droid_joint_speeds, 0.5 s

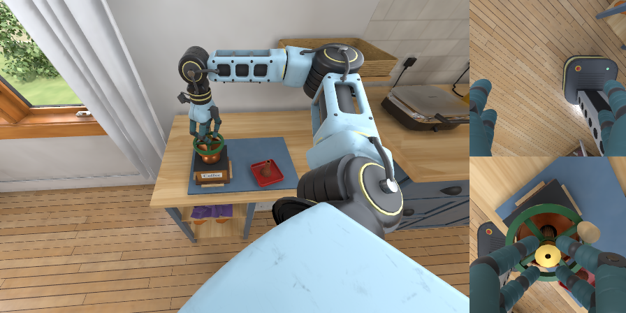R joints 113 62 -109 105 -79 89 -61, 462 -288 1000, 0 0 -100, 21 -98 0, 17, tips 19 -16 131, 19 16 131, -19 16 131, -19 -17 131. L joints -55 84 76 128 -79 109 -56, 328 374 1045, 0 0 -100, 0 -100 0, 112, tips 19 66 131, 19 -66 131, -19 -66 131, -19 66 131. Torso joints 682. Base. Head -46 50. Camera 107 -55 1378, 45 -46 -76, -72 -70 0

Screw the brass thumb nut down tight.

[-0.07, 0.01, 0.04, 0.01, -0.04, -0.02, -1.33, 0.85, 0.000, 0.000, 0.000, 0.000, 0.000, 0.000, 0.000, 0.000, 0.000, 0.000, 0.000, 0.000, 0.00, 0.00, 0.00, 0.00, 0.00, 0.00, 0.00, 0.00, 0.000, 0.000, 0.000, 0.000, 0.000, 0.000, 0.000, 0.000, 0.000, 0.000, 0.000, 0.000, -0.001, 0.000, 0.000, 0.000, 0.00, 0.00]
